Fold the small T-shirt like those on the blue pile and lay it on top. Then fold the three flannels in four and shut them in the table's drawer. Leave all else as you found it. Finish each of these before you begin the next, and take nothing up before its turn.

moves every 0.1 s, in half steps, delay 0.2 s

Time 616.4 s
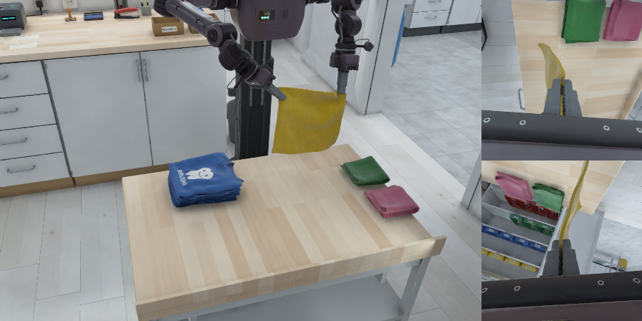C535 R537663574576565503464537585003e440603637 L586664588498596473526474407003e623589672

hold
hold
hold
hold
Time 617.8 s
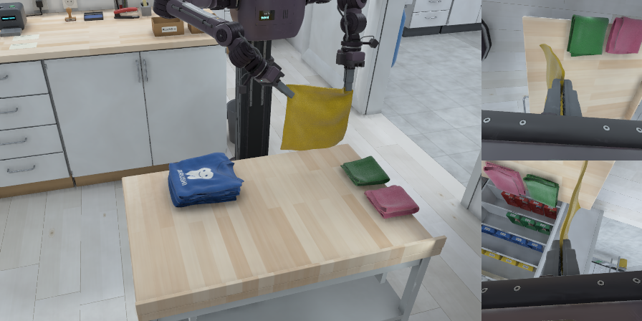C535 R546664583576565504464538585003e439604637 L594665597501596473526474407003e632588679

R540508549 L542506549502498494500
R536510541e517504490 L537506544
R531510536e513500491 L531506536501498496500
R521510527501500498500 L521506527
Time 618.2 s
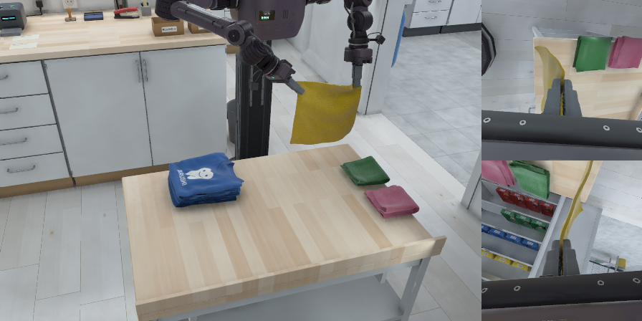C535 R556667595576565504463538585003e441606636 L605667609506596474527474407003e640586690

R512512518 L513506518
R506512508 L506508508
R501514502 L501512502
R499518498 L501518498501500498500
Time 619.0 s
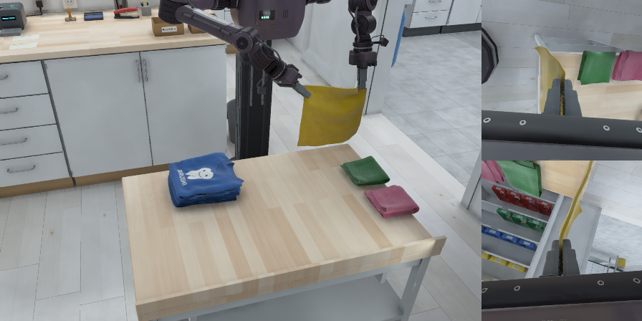C535 R561674599576565505463538585003e444609634 L610672613508597475527474407003e643589691

R503524490 L503524488
R505526483 L504528485
R507528477 L506528479
R507532475 L507530475
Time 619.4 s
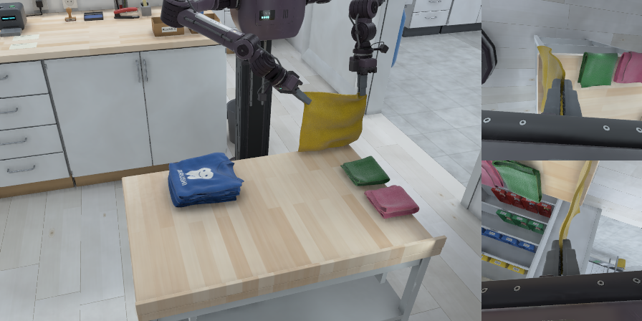C535 R562679596576564504463538585003e447612633 L611678610508597475527474407003e642591688

R508532471 L508532471
R509532469 L509534469
R509530467 L509532467
R508532465 L509532467
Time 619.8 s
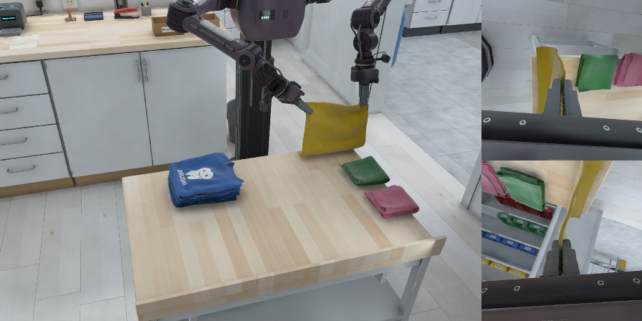C535 R564686590576564505463538585003e453615630 L612685604507597476527474407003e639595683

R510530465 L509532467
R509530467 L509530467
R509526467 L509528467
R508524471 L508526471
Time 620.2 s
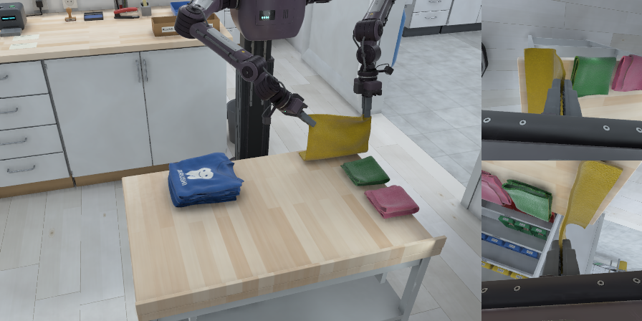C535 R566693583576564505463538585003e458619629 L614692597507597476527474407003e636599679

R508520473 L507522475
R506518479 L506516479
R505514483 L505514483
R501510488 L503510488
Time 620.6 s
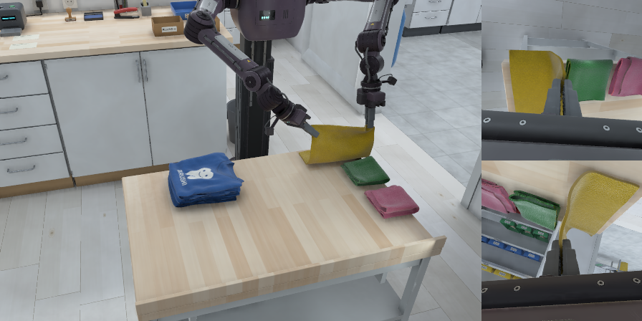C535 R568699575576564505463538585003e468623628 L617699589507597475527474407003e631604673

R502506494 L502506494
hold
L499498502
hold
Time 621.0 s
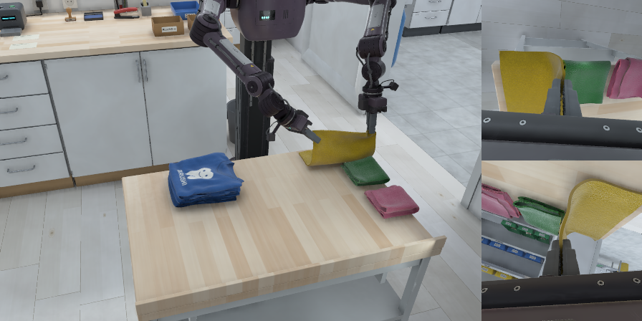C535 R569702572576564504463538585003e471625627 L617701586507597475527474407003e629606672

R498498501
hold
hold
hold
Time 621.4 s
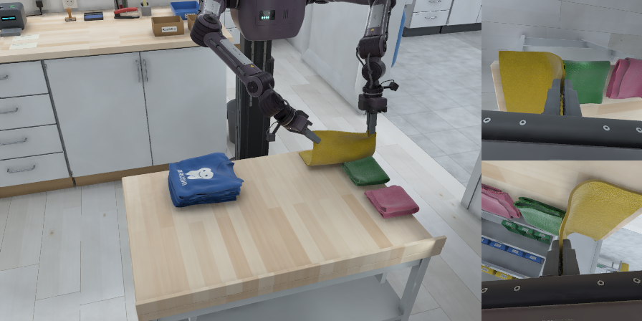C535 R569702572576564504463538585003e471625627 L617701586508597475527474407003e629606672

R498500506496498501500 L499500504
R498502508491496502500 L498502506
R495506509487494502500 L497506510502502501500
R496510513483490501500e502494499 L497510512
R496514515477486502500 L496516515504500501500
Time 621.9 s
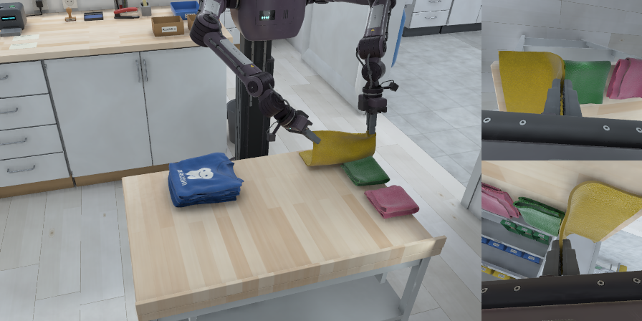C535 R569702572576565503462540583003e470624627 L617702587508597475527474407003e629606672

R493516517472484502500 L495518517504500501500
R493518517468484503500 L495518517504500501500
R495518519466482503500 L495518519506500502500
R494518521465482505500 L493520519
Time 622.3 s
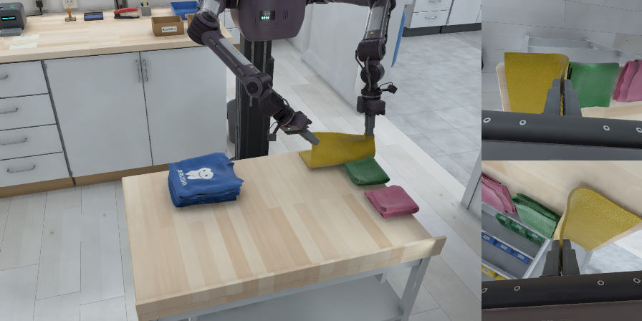C535 R568705575574567500453552571003e468622627 L617705589507597478527477407003e629608672

R495518519465482505500 L493520519504502501500
R495518517468482503500 L495518517506502502500
R495518517470484502500 L496518515506500502500
R495516517472488504500 L496518515504500501500
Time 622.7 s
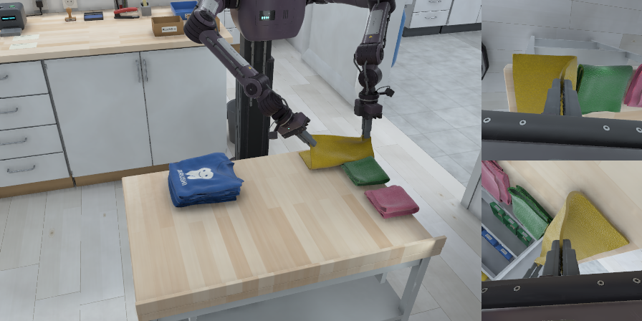C535 R567710579573568492443566549003e466621628 L615710593505598481527480406003e630610672

R493516517473490509500 L495516517504500501500
R493516517471490508500e500510500 L495516517504500501500
R495520517470490510500e499512502 L495518517506500502500
R495520519468490510500e502516501 L495520517506500502500
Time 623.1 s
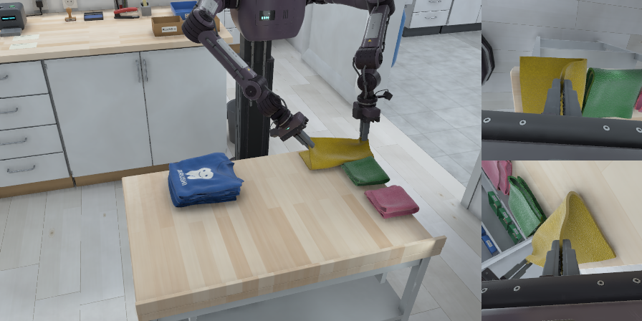C535 R566714582571569483436572525003e464621628 L614714596504599485528484405003e629612672

R497518518468490510500e497518503 L495520517506500502500
R495518517470492510500e497520503 L495518517
R495516517471492508500e497518503 L495516517504502501500
R495516517473490509500e499524504 L496516515506502502500
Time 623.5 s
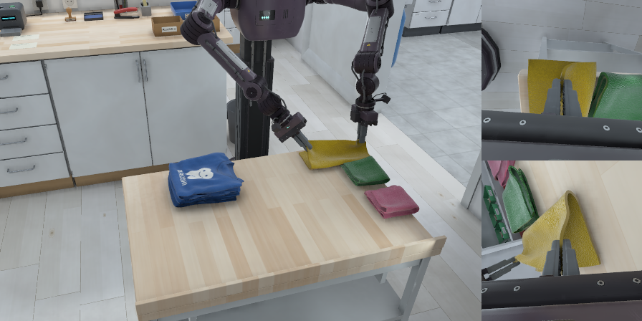C535 R565719586567569472429571503003e463624629 L613719599503599489528488405003e629614671

R496516515475492507500 L496514513506500502500
R497512512477494506500 L496512513
R497510512482494505500e506518502 L497512512502500501500
R499506510486496504500e499520504 L498506508502500501500
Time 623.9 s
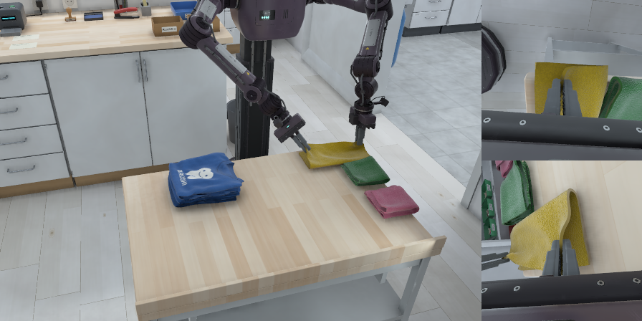C535 R564723589565566463425565485003e462628629 L613723602502600492528492404003e628616671

R498502506491498502500e499518504 L498502506
L499500504502500501500
R499498502
hold
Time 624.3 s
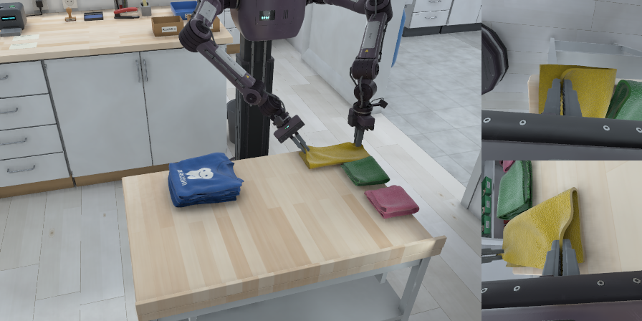C535 R564724590564564459424561478003e461630630 L612724603502600493528493404003e628617671

hold
hold
R499498502499500502525 L499498504496500499540
R500498500 L499498504494500498540
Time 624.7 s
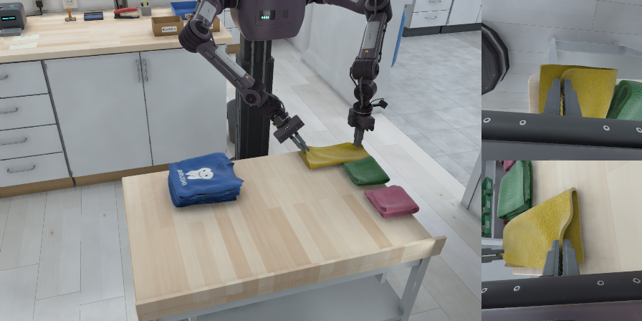C535 R564724590564564459424562478003e461630630 L612724603501600493528493404003e628617671

R502496499500498500500 L501496504492500498540
R501494498 L501496502489500495540
R501494498 L501496502487500494540e510490509
R499494498 L499496504485500496529
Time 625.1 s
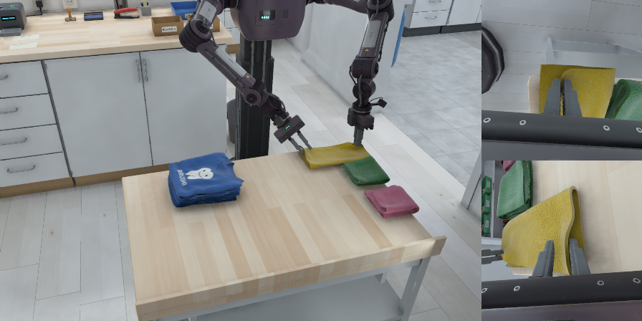C535 R565724590565565459424561477027e461630630 L613724603503599488528488405009e630617672

R501492498 L499496504485500496500
R498492499 L498494506485500496506
R491488502 L499486510487502494500
R482484505500500500503 L498480516491506495500
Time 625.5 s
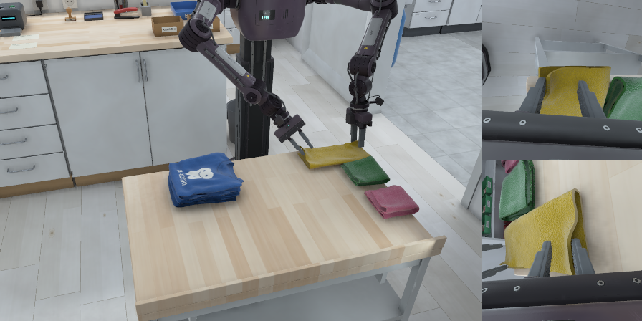C535 R565723589564565459424561477028e461629630 L613723604507597476527475407050e635615677

R469482506 L495470519491506495500
R459480505 L494464521491506495500
R462476504 L495466519489508495500
R466474501 L498474516489510495503
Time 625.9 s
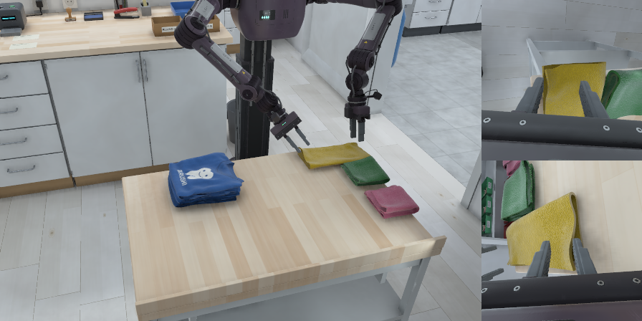C535 R560720590564565459424561478031e457627630 L612719607510595469523468408050e639612680

R471476498 L502482509492514498500
R478476496499500502500 L505488505494518500500
R481474495498500506500 L507490506493524502500
R481470495500500508500 L509492507491528502503e527512537
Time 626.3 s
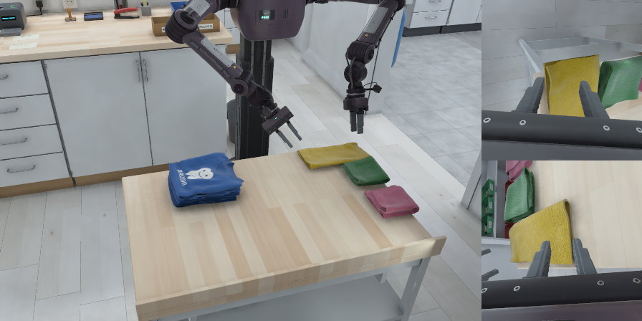C535 R552714589564565459424561477031e448622633 L612713609508592461512461409050e645609687

R480470496500498508500 L510492507489530501500e529518544
R480470496499498510500 L512492508489532503500e528516548
R481470495499500512500 L513490506489534503500e525514551
R483470495496500513500 L515492506489536503500
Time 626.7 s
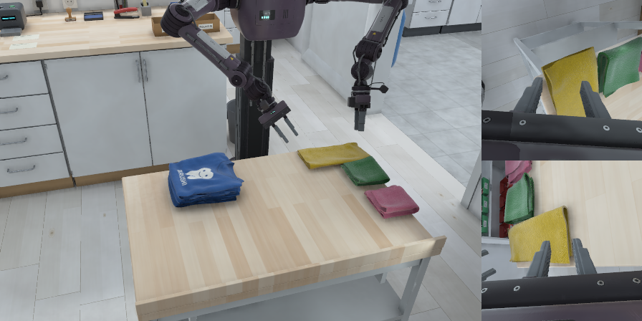C535 R548709588561568459421556476031e446618633 L614712610499589455495455411053e650610694

R481472495498498514500 L516494509489536503500
R483470495499498512500e504466499 L516492509489534503500
R484472498498500514500e509468498 L514492508489534503500e513510527
R484474498498500514500 L514494508489532503500e509516526
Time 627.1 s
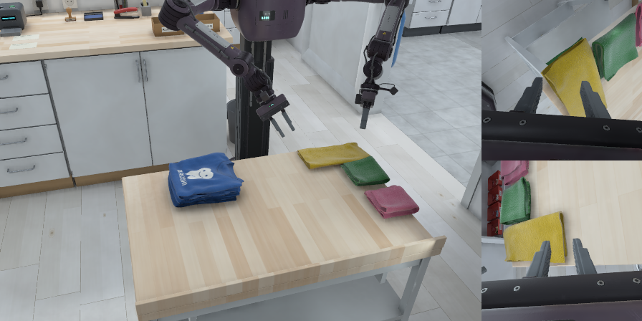C535 R545702586554573459416548475031e444613634 L618711611484585450473448419053e655612705

R486478498499500512500 L514496508491530504500e508516517
R488478497499498510500 L513494506491528502500e504506507
R488482497499498510500 L509496507493522502500
R490484497498500508500 L507494506493518502500
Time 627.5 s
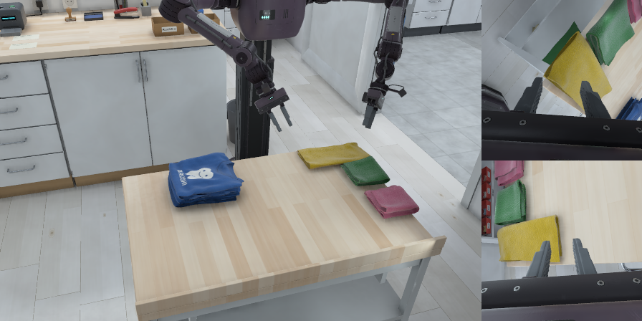C535 R542697586547578458412539474031e445606634 L621710613470581449456441432053e657614711

R494490500498500506500 L505496505496512501500
R496492501 L503498505498508499500
hold
hold
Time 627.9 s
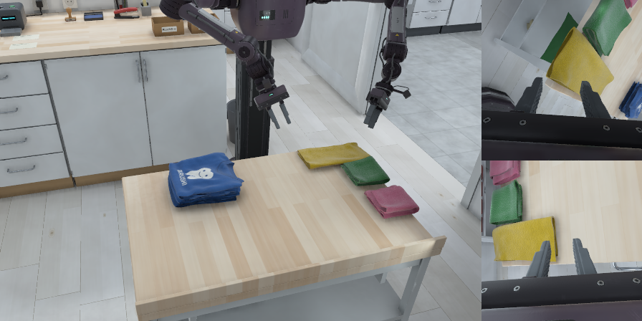C535 R540694585543580457410534473031e446603634 L623709614463579450448438441053e657614713

hold
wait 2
L496498499
hold
L498498501
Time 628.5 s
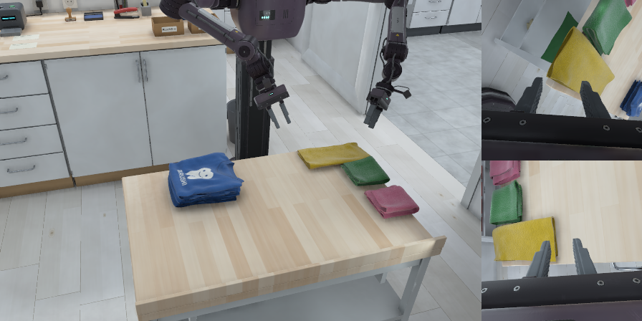C535 R540694585543580458410534473031e446603634 L623709614463579451448438441053e657614713

hold
hold
L499500502498502501503
L502504501493502502500
L504508499489504503500
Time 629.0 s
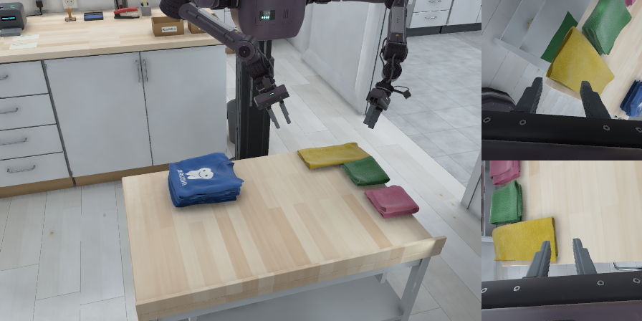C535 R540694585543580458410534473031e446603634 L622709613463578451448438441053e657615713

L505512497486506506500
L505516495481508509500
L505520495477510508500
L507522496474510509500
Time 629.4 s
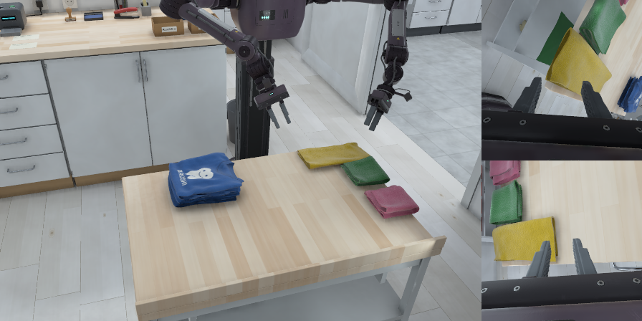C535 R540694585543580458410534473031e446603634 L623711613459574446448433447056e658617714

L507522496474510511500
L505522495474510511500
L504520495473510509500
L503520497473510509500
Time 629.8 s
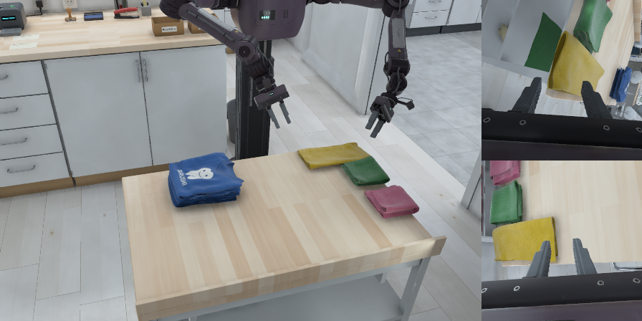C535 R540694585543580458410534473031e446603634 L625716611449560438450421465056e657623714

L501520496476510512500
L495520496480504517500
L491520495487496525500
L490522493489494530500
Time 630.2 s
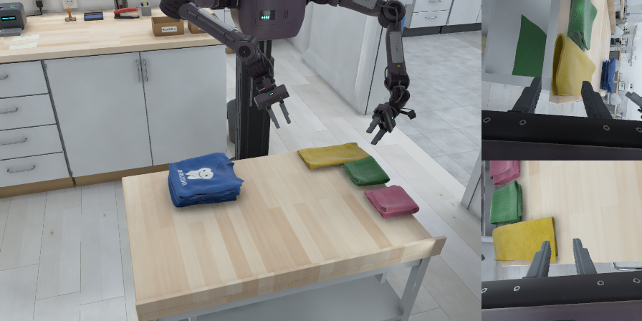C535 R540694585543580458410534473031e445603634 L626722610439540432456411487056e653638710

L488522492489494532500
L487522494489494530500
L488520497490494526500
L490514497493494519500
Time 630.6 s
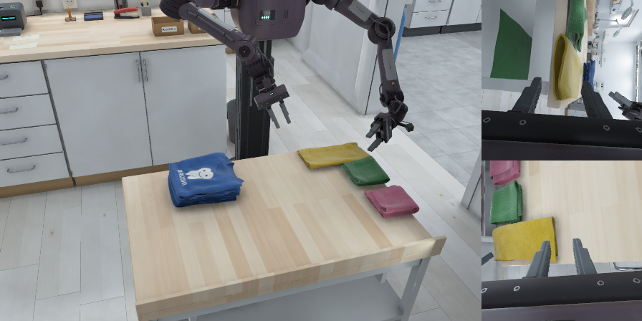C535 R540694585543580458410534473031e445603634 L624727608434520427478403493056e642657709

L492510500494496513500
hold
L496500501
hold
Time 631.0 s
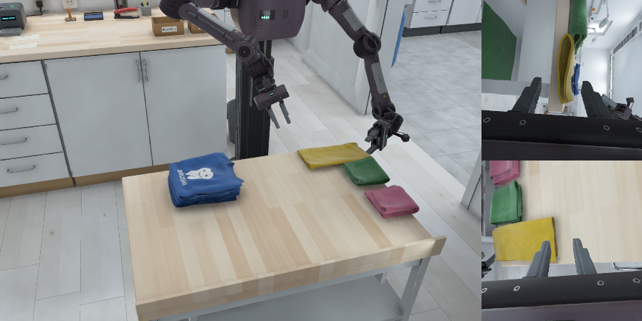C535 R540694585543580458410534473031e446603634 L623731607435507425492400498056e633666707

hold
L495496495500500500497
L489496488
L479496477
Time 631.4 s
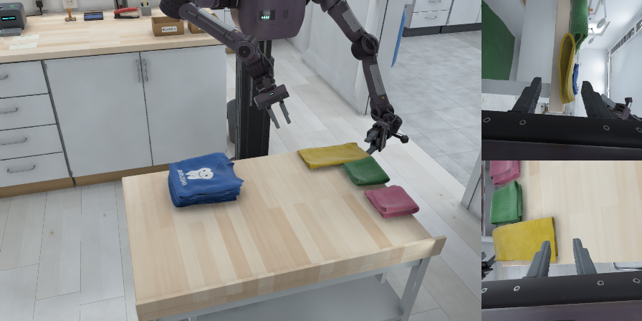C535 R540694585543580458410534473031e446603634 L622731607435507424492400498056e632666707

L475496472
L473494470
L473496470
L477496477502498501500
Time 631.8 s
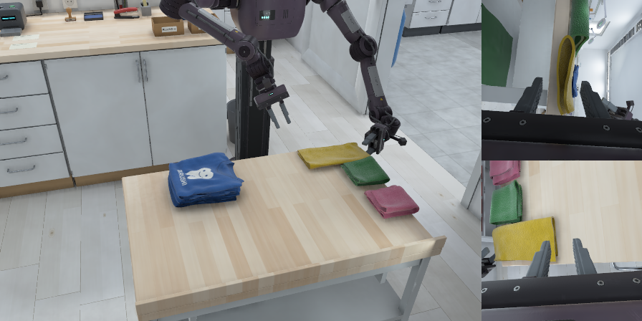C535 R540694585543580458410534473031e446603634 L619730602435507424492400498053e630667704

L485496485
L493496494
hold
hold
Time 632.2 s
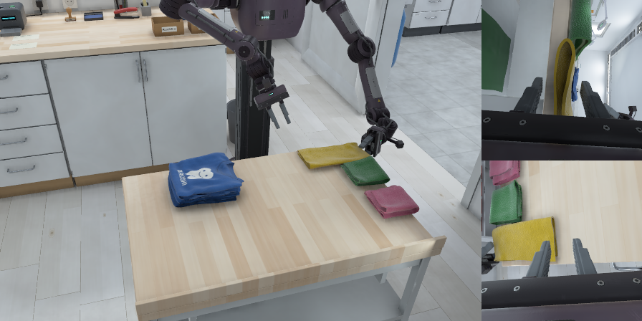C535 R540694585543580458410534473031e445603634 L615730596435507424492400497053e627667700

L499498504500500500460
L499496504500500500460
L497496503500500500460
hold
L499496502498500499462
hold
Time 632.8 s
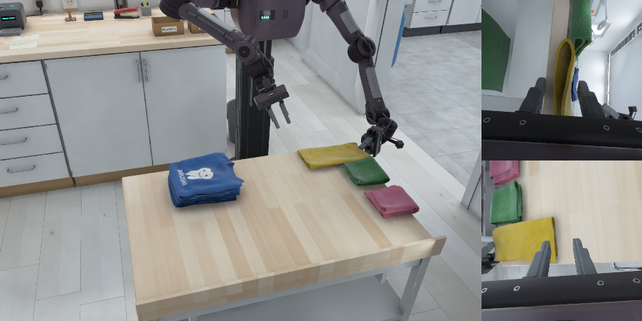C535 R540694585543580458410534473031e445603634 L615730597435507424492400497038e627667700

hold
L499502504502500499500
hold
L499506504
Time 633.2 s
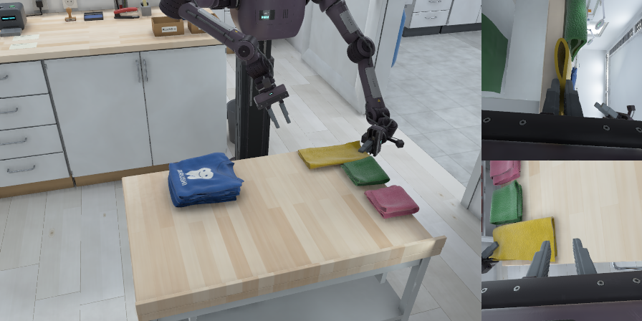C535 R540694585543580457410534473031e446603634 L615729596435506424492400499005e627667700

hold
L499504504
L499502504
hold
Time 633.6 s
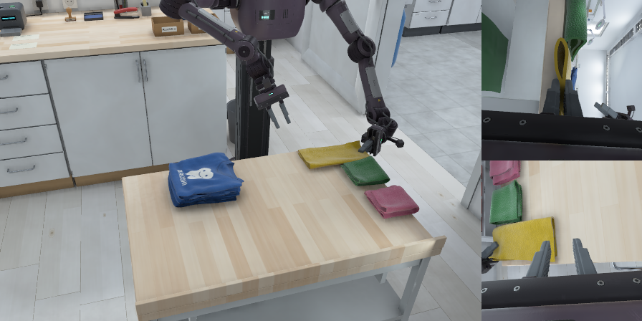C535 R540694585543580458410534473031e446603634 L615729596435506424492400498005e628667700

L499500504
hold
L499500504
hold
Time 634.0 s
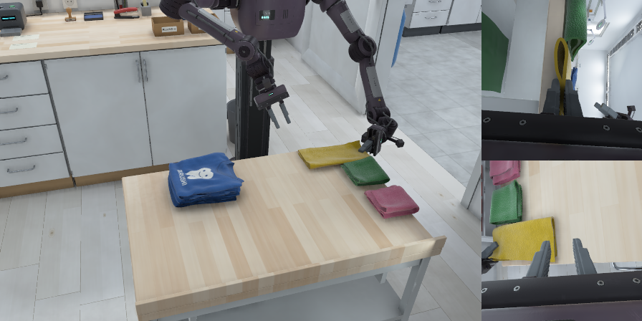C535 R540694585543580458410534473031e446603634 L615729596435507424492400498005e629666701

L499498504
hold
hold
hold
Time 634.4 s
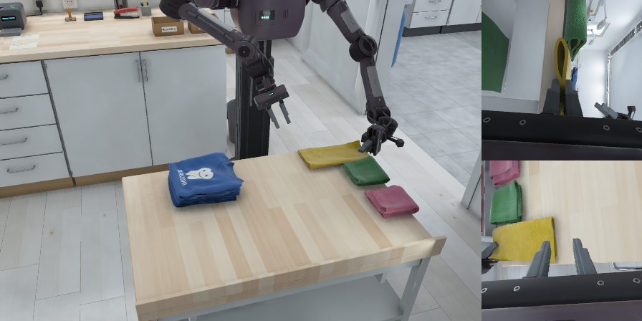C535 R540694585543580458410534473031e446603634 L615728596435507424492400498005e629666701

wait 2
L503496505501500496500
R495500503 L509492507502500492500
R493498502 L514486508503500488500
R491498502 L518480509504502485500
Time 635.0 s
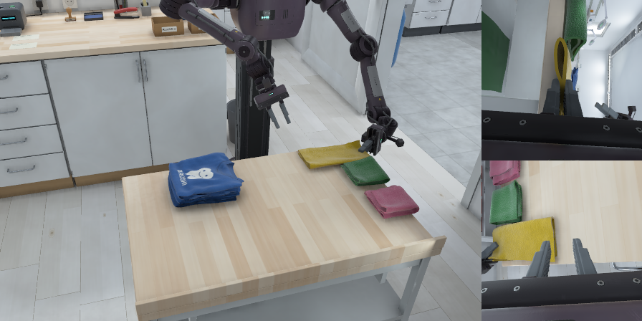C535 R540694585543580458410534473031e446603634 L615728596435508424491400497005e630665701

R489498501 L524476511505502481500
R487498501 L525476513506500479500e546438501
R487498501 L525476513506500479500e539438501
R487500501 L526476512505502481500
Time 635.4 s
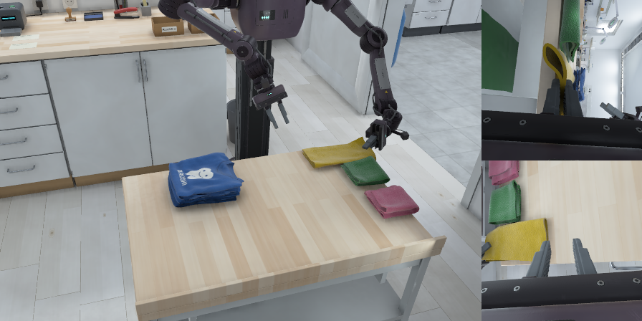C535 R538694585543580458410534473031e444603635 L619725598437518425480402494005e640656704

R487500502 L526478512505502483500
R489498503 L526478512504500485500
R489498501 L528476512504500487500
R490498499 L530476513504500487500
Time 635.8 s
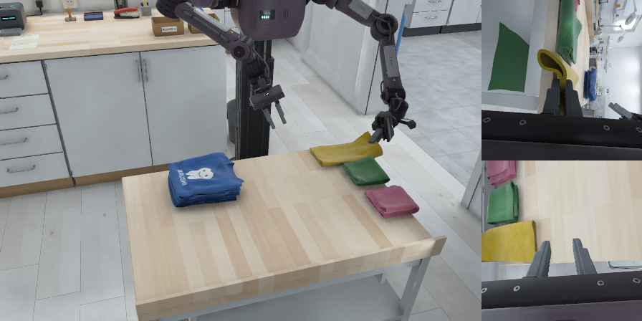C535 R536694585543580458410534473031e441603636 L626720601440531426465407490005e650641706

R490498499 L532476513504500487500
R489498501 L530474511504500487500
R489500501 L528474510506502487500
R489498501 L522476510506502487500
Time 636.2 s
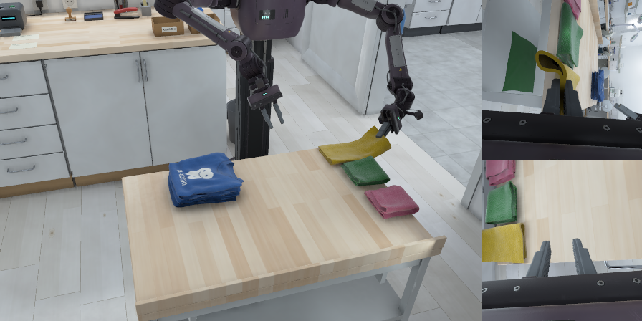C535 R534694584543580458410534473031e440603637 L633715603444538427456411487005e654632710

R487498501 L517478507504500485500
R487498501 L512478503505500483500
R487500501 L501478502505500483500
R487500501 L494480500505500481500
